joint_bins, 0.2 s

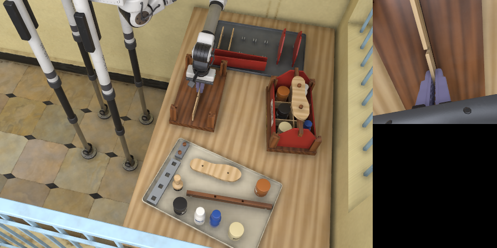R joints -45 101 103 140 92 73 -4, 527 -121 61, 0 0 -100, -100 1 0, 4. Torso joints 609. Base. Camera 678 -1031 1279, -12 51 -85, 97 22 0

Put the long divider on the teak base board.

129 127 131 128 131 127 127 0 128 128 128 128
